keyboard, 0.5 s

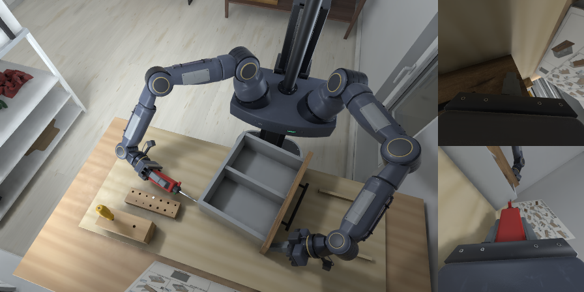R -213 908 371, 78 5 -63, -26 -88 -40, 42. L 169 911 141, -74 67 8, -47 -42 -78, 0. Base. Camera 988, -1 86 51, 100 2 0

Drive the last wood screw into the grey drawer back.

R> a12 w7 x10 L> d10 s6
